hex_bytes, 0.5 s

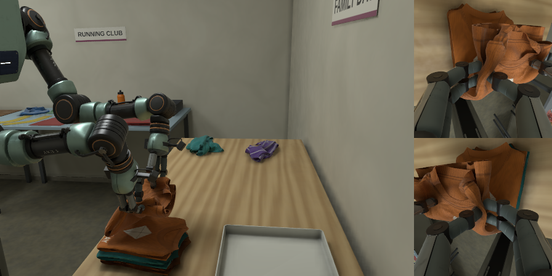R -188 386 748, 9 89 44, -17 45 -88, 0, tips 0 -8 143, 12 8 145, -12 8 145. L -165 387 869, -9 89 -44, -18 -45 -87, 1, tips 0 9 143, 12 -9 145, -12 -9 145. Base. Camera 565, -1 28 96, 100 3 0

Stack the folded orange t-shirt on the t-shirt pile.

7A788787880080E81AFFF8008008008008008008008008007BA7E48AA8017F1818FFF800800800800800800800800800800800800
